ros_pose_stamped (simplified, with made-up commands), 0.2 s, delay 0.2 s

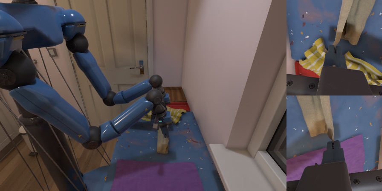R 553 -35 955, 26 -1 -97, 96 -4 26, 2. L 563 156 950, 26 0 -97, -97 0 -26, 2. Base. Camera 494 -612 1504, -7 87 -48, 100 6 -5
right_pose: {position: {x: 0.5528, y: -0.0349, z: 0.9552}, orientation: {x: 0.714, y: 0.688, z: 0.093, w: 0.093}}
right_gripper: {position: 0.0024}
left_pose: {position: {x: 0.5628, y: 0.1559, z: 0.9504}, orientation: {x: -0.702, y: 0.699, z: -0.092, w: 0.094}}
left_gripper: {position: 0.0022}
base: {forward: 0.0000, left: 0.0000, turn_left: 0.000}

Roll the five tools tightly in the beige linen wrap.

right_pose: {position: {x: 0.5491, y: -0.0347, z: 0.9611}, orientation: {x: 0.713, y: 0.688, z: 0.094, w: 0.100}}
right_gripper: {position: 0.0039}
left_pose: {position: {x: 0.5592, y: 0.1560, z: 0.9576}, orientation: {x: -0.702, y: 0.699, z: -0.097, w: 0.099}}
left_gripper: {position: 0.0035}
base: {forward: 0.0001, left: 0.0000, turn_left: 0.000}
